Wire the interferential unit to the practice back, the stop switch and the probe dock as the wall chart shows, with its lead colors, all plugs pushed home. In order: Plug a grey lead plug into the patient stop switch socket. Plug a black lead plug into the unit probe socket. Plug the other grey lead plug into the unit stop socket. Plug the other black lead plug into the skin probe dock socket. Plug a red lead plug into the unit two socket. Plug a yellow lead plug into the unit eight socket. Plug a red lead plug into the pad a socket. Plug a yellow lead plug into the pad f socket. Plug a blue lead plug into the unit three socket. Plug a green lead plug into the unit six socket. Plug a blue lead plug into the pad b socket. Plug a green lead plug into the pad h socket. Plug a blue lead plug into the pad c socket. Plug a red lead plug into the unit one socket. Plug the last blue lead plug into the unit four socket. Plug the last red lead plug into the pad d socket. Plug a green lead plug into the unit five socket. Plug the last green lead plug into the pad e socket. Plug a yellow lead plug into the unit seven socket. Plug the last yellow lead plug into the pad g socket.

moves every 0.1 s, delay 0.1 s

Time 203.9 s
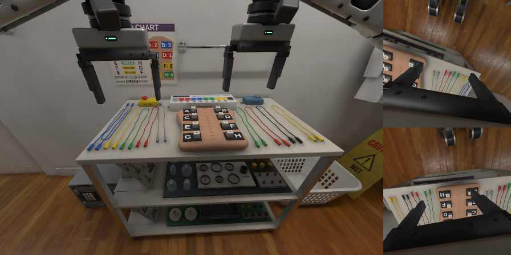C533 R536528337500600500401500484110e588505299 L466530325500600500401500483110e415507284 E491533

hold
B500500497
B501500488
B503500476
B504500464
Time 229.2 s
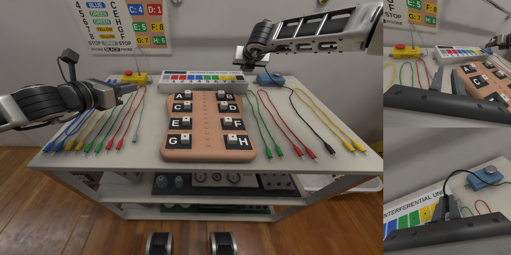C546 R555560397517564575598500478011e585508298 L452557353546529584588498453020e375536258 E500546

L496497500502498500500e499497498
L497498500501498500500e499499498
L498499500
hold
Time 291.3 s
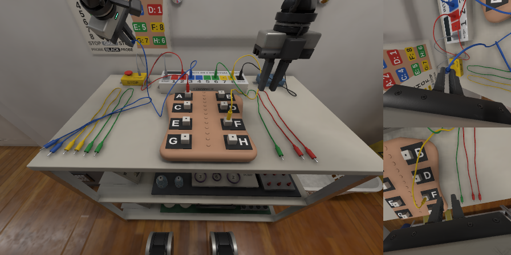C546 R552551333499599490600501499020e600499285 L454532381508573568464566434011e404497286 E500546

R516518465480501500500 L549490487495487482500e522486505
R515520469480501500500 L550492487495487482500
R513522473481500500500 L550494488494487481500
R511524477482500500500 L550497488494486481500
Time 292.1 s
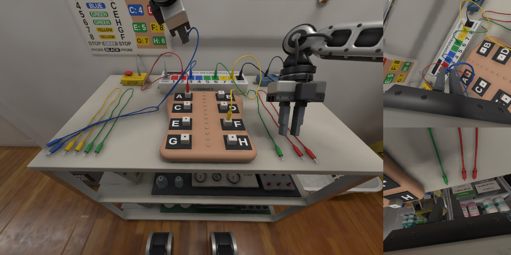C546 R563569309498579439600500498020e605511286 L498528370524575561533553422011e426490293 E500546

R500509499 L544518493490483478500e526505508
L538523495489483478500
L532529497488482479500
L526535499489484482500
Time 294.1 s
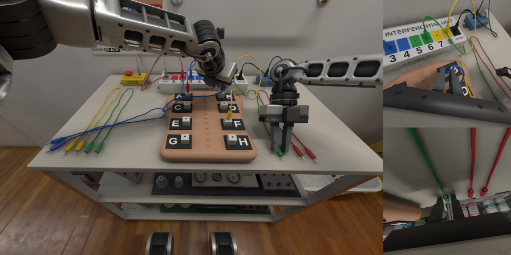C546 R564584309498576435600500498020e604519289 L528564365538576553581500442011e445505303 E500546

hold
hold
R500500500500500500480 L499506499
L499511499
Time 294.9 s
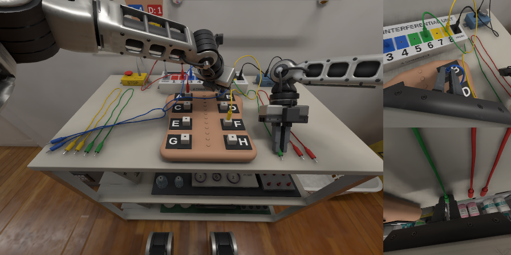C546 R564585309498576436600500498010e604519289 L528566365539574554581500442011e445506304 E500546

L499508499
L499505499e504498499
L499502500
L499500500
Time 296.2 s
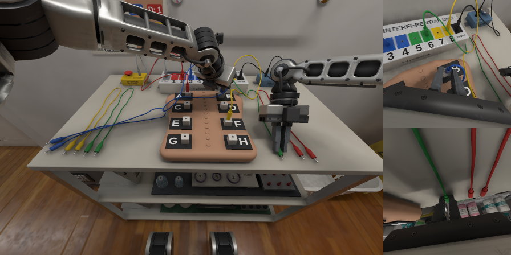C546 R564584309498576435600500498010e604518289 L528566365538576553582500442020e445505303 E500546

R497473500504497500500e501483495 L485477490497500503500
R495470501509493500500 L476475487492501506500
R493471501512490500500 L468477484488501508500
R491471501513489501500 L461480481486501510500
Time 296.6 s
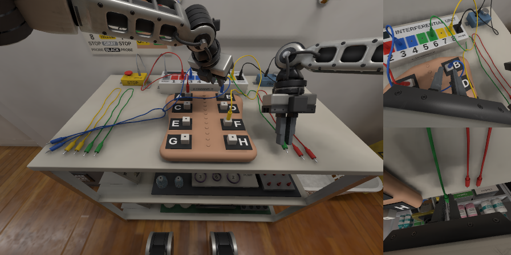C546 R562574309502581441600500503010e605512286 L521557361535580549581500442020e439500301 E500546

R491473501513489501500 L457483480487501510500
R490475501513489502500 L455487480488501509500
R488476501513489503500 L453490480488501509500
R487477501513489504500 L452493480488501509500
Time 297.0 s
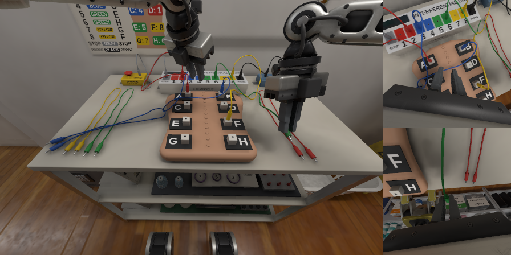C546 R558562309509591460598500520010e606505282 L503550352523592532581500441020e428495297 E500546

R487480502513490504500 L452494481489501508500
R487482502512490504500 L452496481490501508500
R487483501512489505500 L451498481490500508500e476497486
R486484501513489506500e503492490 L451500481490500508500e477498486
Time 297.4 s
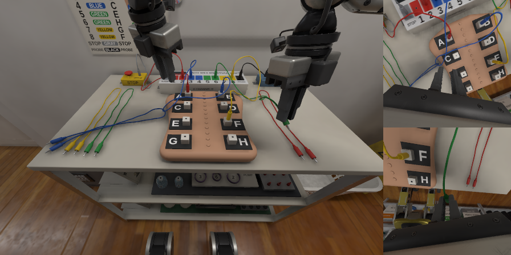C546 R553553310508598480593500536010e607501279 L481547344512598516580500439020e417494292 E500546

R486486501512489506500 L451501482490501508500e477501487
R485488501511489507500 L451502482490501508500e478502487
R485490501511489508500 L451504482490500508500
R486491501512489508500 L451505482490500508500
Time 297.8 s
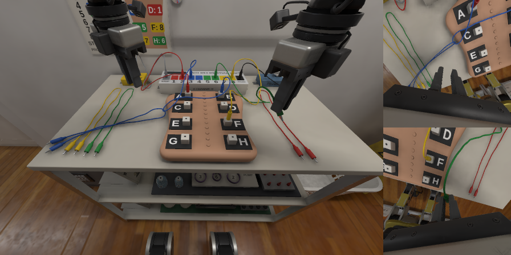C546 R546546310500600500586500552010e609498275 L460547335501600502579500439020e406494286 E500546

R487493502511490508500 L451507482490501508500
R487495501510490508500 L452509482490501508500
R487497501510489509500 L452510482490500508500
R487498501510489510500 L452512482490500509500e485506488
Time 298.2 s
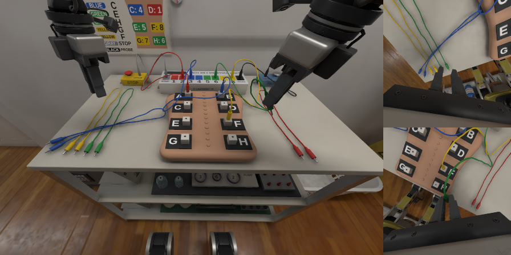C546 R540543311487598516576500565010e612500272 L438549327490599487578500438020e397498280 E500546

R488500501510489510500 L453514483489501510500e488506490
R489502501509489510500 L455516484489501510500e489509493
R490503501508489511500 L457520485488501510500e491511496
R490505501508489512500 L459524485487501511500e494512500
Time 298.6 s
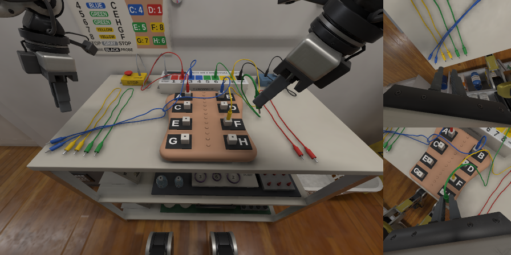C546 R534543311469591527564499577010e617505268 L417556320476593472578501437020e390501275 E500546

R492507501508490512500 L465526488487501511500e499511505
R493508501507490511500 L474527491488501510500e503510510
R494510501507489512500 L483526494491501508500
R494513500506488512500 L491524497495500505500
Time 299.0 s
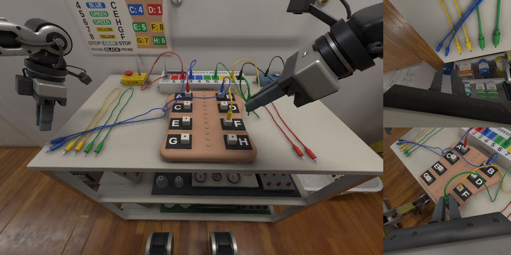C546 R531546312449580530550500586010e622514263 L402567314462581455577500436020e389506277 E500546

R496514500505489512500 L497516498
R497516500505490512500 L499507499
R498518500504493509500
R498520501
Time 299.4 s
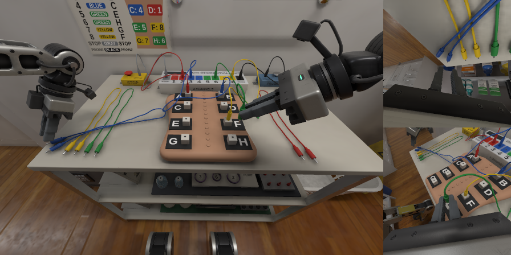C546 R529552312430566526535500594010e626523257 L399574313458577451577501436020e390509279 E500546

R498517501
hold
hold
hold
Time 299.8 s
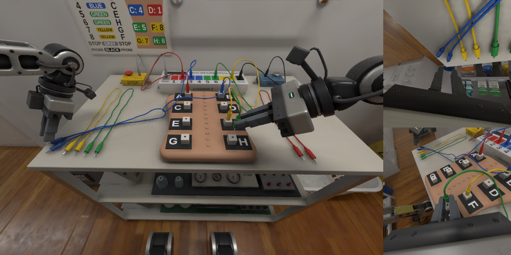C546 R528559312427564525533500595011e626525256 L399574313458577451577501436020e390509279 E500546

R500504496 L500507500
R499508493 L500514500499500500500
R499509496 L500518499
R500508499 L500518500
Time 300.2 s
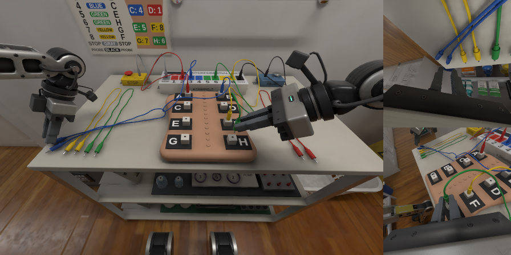C546 R528560311427564525533500595011e627526255 L399577313458576451577500436020e390511280 E500546

R501506500 L500515500
R501506500 L501511500
R500506500
R500506500 L500501500
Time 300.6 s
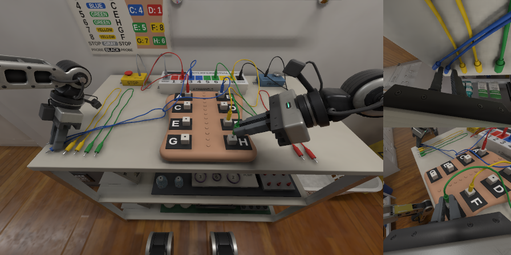C546 R528564310427564525533500595011e627527255 L400584313458576451577500436020e391514282 E500546

hold
R501503499500500499500
hold
hold
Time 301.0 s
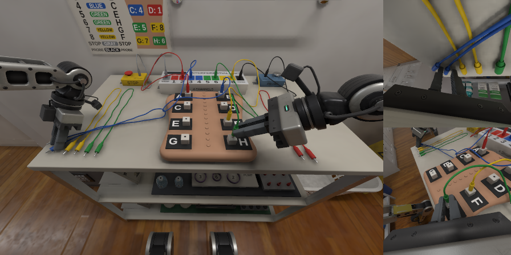C546 R528565310427563526533499594011e627527255 L400584313458576451577500436020e391514282 E500546

R501506500 L500500500500500500480
R501510499
R502510499
R502511499
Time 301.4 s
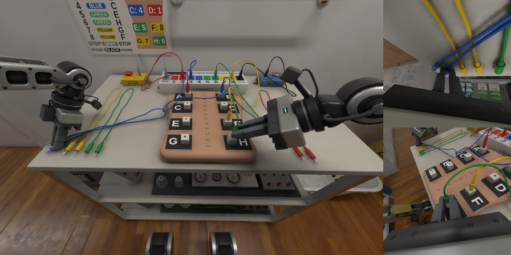C546 R528566310427563526533499594011e627528255 L400584313458576451577500436011e391514282 E500546

R502509499
hold
R502505500
R501503500
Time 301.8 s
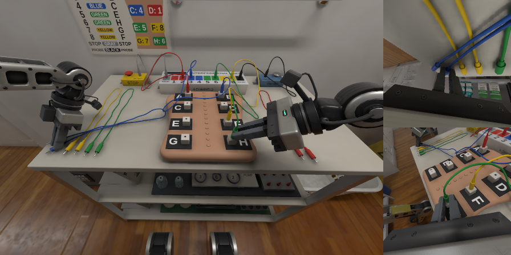C546 R528567310426562527533498594011e627528255 L400585313459577451577500436011e391514282 E500546

R501501500
R500499500
hold
hold
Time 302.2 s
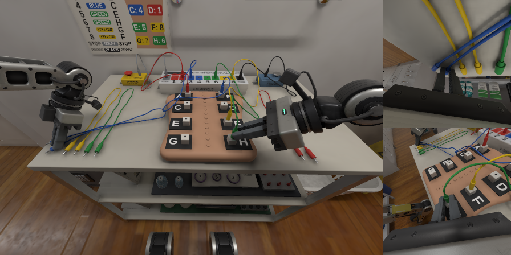C546 R528567310427564526533499594011e627528255 L399584313458576451577500436011e391514282 E500546

hold
R501499500500500500515
R501499500500500500509
hold
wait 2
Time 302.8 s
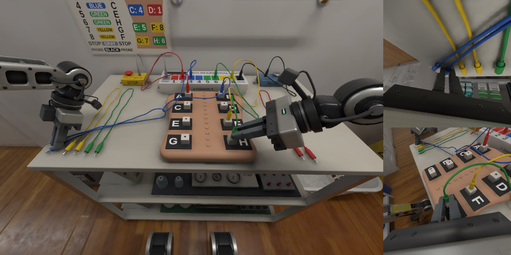C546 R528567310428564526533499595011e627527256 L399584313458576451577500436011e391514282 E500546

hold
R501498499 L500498500
R505489498 L502489501
R511479497500501499500 L504477502501500499500
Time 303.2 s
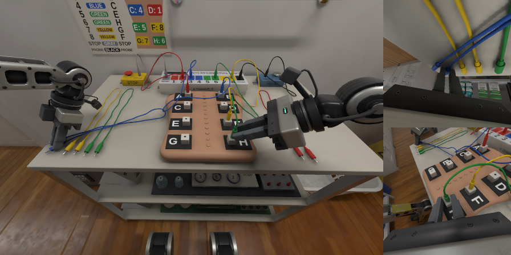C546 R528566310428564526533499594020e627527255 L400583313458576451577500436011e391514282 E500546

R514478497498504494500 L509468503505500495500
R514481497495508489500 L514464505510501491500e492483482
R515484498494510487500e497485505 L520464508513501489500e493483482
R517485498494510487500 L525466509513501489500
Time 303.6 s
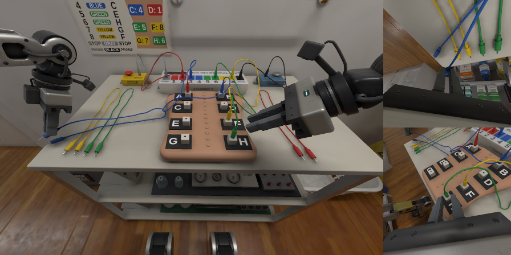C546 R534556309438573528541499591020e628525252 L405569315466585460576500435011e388508277 E500546

R518487498493511487500 L530469511512502489500
R519489498492511487500 L534472513512502488500
R520490499492510488500 L537475515513501488500
R520491499492510488500 L540477516513501488500
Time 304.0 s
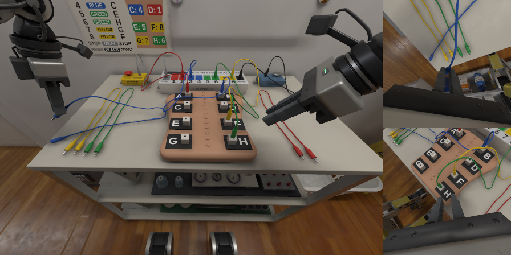C546 R543551308458586528555500583020e626519255 L419555320481596479574500433011e388503273 E500546

R521493499491510488500 L543480516512502488500e508490504
R522495499490510489500 L545482517512501488500e509490505
R522497499490511489500 L546485518513501488500e509492506
R522498499490511489500 L547488518513502488500
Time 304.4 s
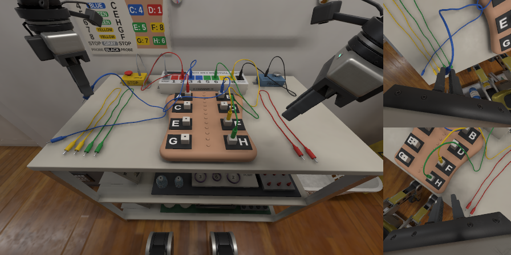C546 R552548307478595520568500574020e624514259 L438547328499600498573500432011e391499274 E500546

R522500499490510490500 L547490519513502488500
R522502499489510490500 L547493519512501487500
R521503499489510491500 L547497518512501487500
R521504499488510491500 L545500517513502488500e509500509
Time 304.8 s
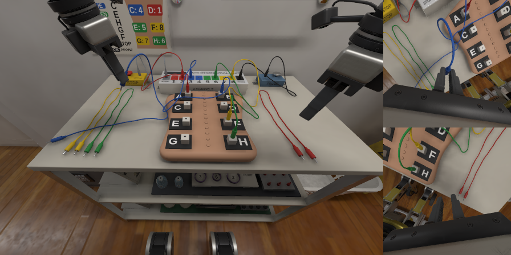C546 R562548307495600506579500562020e622511262 L459543336517597517571499430011e395497278 E500546

R521506499488511492500 L543502516513502488500e507501508
R520508500488511492500 L541504516512501487500e506505509
R519510500487510492500 L537507515512501487500e504508508
R518511500487510493500 L534510514513501487500e503509508
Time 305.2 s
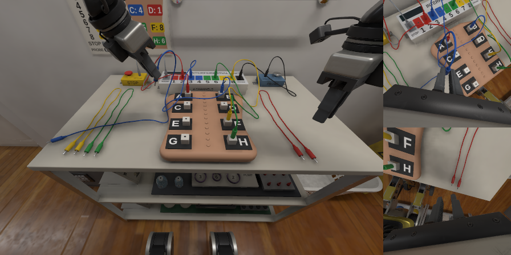C546 R571551307507599487588500548020e620510265 L478543343535587534570499428011e399498283 E500546

R517513500487510494500e495496507 L530513512513502487500
R516515499487510494500e495496507 L526516509512502487500
R514515500487510495500e495500509 L521520507511501488500
R513517500487511496500e495503510 L516522506509501490500
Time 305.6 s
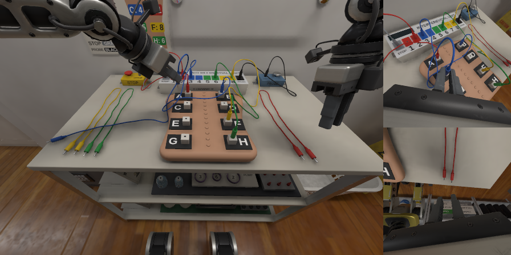C546 R579557307512593465594500533020e618509269 L491549347552571547568500427011e400502286 E500546

R511519500487510496500 L511523504505501494500
R509520500486510496500 L506520502
R507521500486510497500 L502512500
R506522500488509498500 L500505500
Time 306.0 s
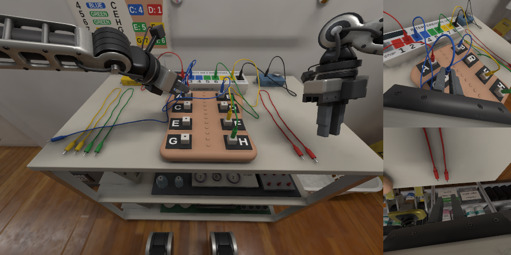C546 R584565307510582444598500517020e615511274 L496558349557564551567499426011e401508289 E500546

R503521500493506499500
R502519500497503499500
R501511500
hold
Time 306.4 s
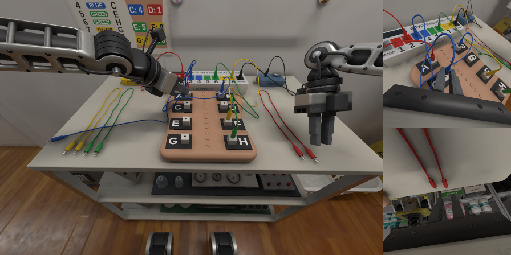C546 R585574306506576436600500509020e613516279 L496558349557564551567499426011e401508289 E500546

hold
R493500502 L501504498
R486501504500501501500 L502508497501500501500
R483507504 L501509498
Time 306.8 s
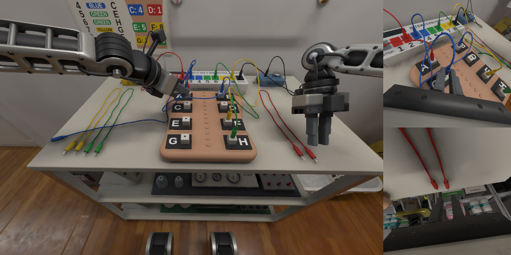C546 R583574307506576436600500510020e612516280 L496559348557564551567500426011e401509290 E500546

R485513504500502500500 L500508499
R491517503 L500507500
R496518501 L500506500
R499516500 L500506500
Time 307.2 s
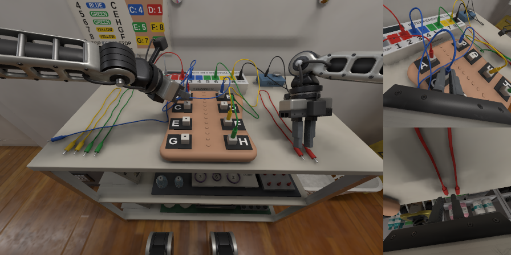C546 R578580308505576436600500507020e609518283 L496563348557564552567501426011e401511290 E500546

R500511500 L500506500
R500506500
hold
hold
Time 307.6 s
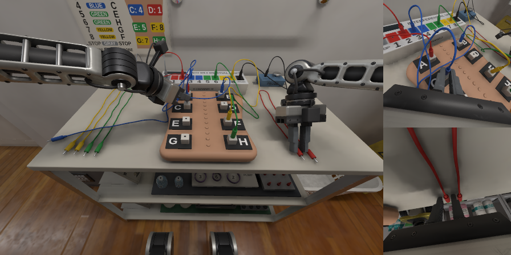C546 R577584308505576436600500507020e609520284 L496564348557564552567501426011e401512291 E500546

R500500500501500501480 L499507500
L499512499e500502501
R500500500500500500500 L499512499
L498513499
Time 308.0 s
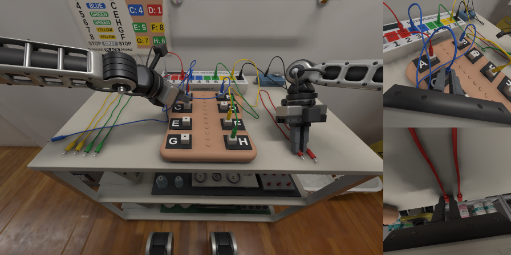C546 R577584309504577436600501507010e609520284 L496566348557563553567501426011e401513291 E500546

L498512499
hold
L499507499
R500500501 L499503500
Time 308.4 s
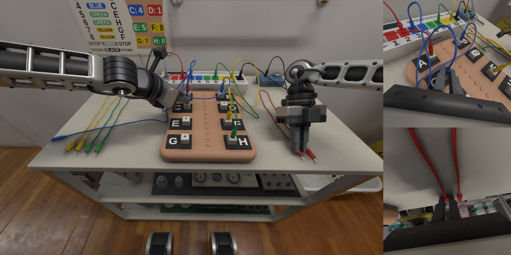C546 R577584308504577436600501507010e609520284 L496567348558562553567501426011e400514291 E500546

L500501500
L500499500
hold
hold
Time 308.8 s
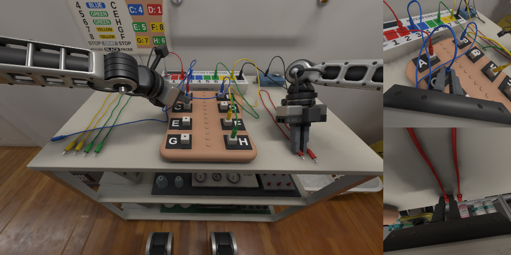C546 R577584308504577436600500507010e609520284 L496566348557564552567501426011e401513291 E500546

L500498500500500500514
L500498500500500500509
R500498500 L499498499
R499488501e499491499 L494490497
